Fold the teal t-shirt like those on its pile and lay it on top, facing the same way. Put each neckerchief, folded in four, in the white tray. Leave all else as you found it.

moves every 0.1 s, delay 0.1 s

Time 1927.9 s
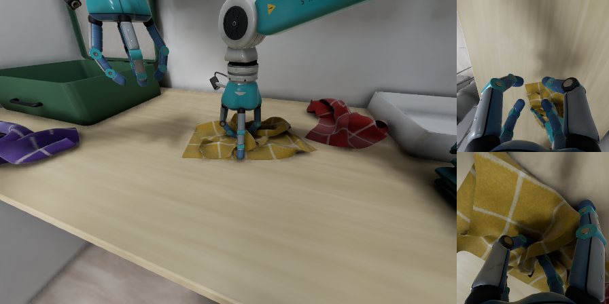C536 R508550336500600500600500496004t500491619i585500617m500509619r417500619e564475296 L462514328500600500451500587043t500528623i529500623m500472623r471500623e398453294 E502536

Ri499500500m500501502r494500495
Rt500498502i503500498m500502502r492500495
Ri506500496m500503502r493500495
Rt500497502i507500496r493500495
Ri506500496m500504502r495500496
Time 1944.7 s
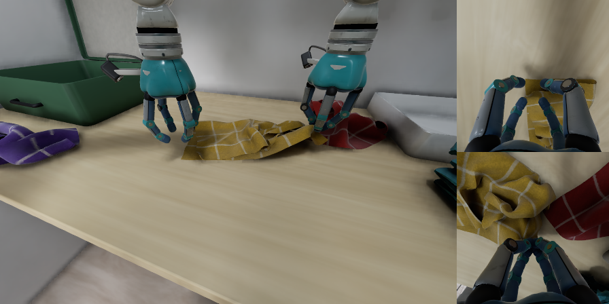C536 R546537324500600500586500449000t500494622i504500623m500505622r494500622e605460287 L477538320500600500432500574035t500525622i526500624m500476623r477500623e410465299 E502536

L502501499i499500500
L502501499
L502501499
L502501499i499500499
L502501499
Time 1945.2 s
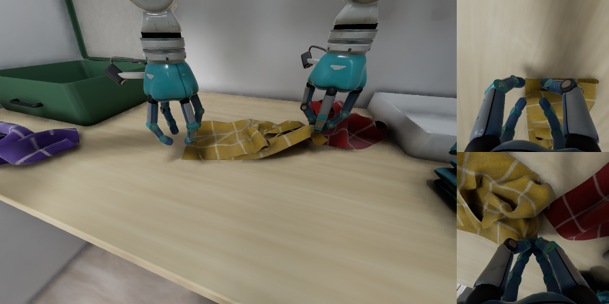C536 R546537324500600500586500449000t500494622i504500623m500505622r494500622e605460287 L478539320500600500432500574036t500525623i526500624m500475623r476500623e411466300 E502536

L502501499
L502501499
hold
L501500500
hold
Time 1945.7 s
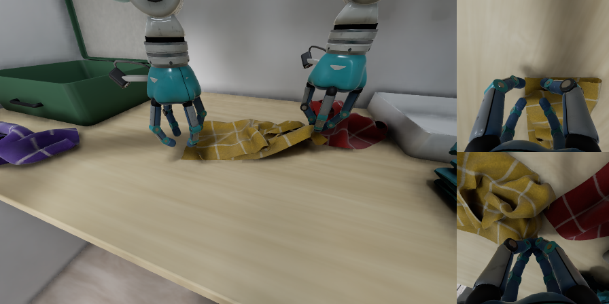C536 R546537324500600500586500449000t500494622i504500623m500505622r494500622e605460287 L479540320500600500432500574036t500525623i525500623m500475623r476500623e412467300 E502536

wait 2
L500500499t500499500i499500500m500501500
L501502499t500492497i489500496m500512496r511500496
L502506499t500497500i497500500m500503500r502500500
L503508499t500494498i491500497m500509497r509500497
L502509499t500486493i481500490m500520489r519500490
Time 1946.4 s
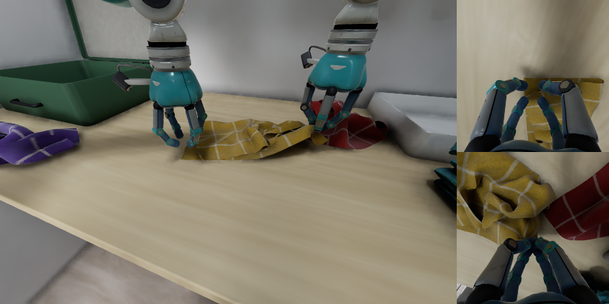C536 R546537324500600500586500449000t500494622i504500623m500505622r494500622e605460287 L480542320500600500432500574025t500520622i519500621m500482622r481500621e413468300 E502536

L501510500t500498499i497500499m500504499r503500499
L500510500t500495498i492500497m500508497r508500497
L500509499t500509505i512500506m500487506r488500506
L500506499r490500505
L500503499
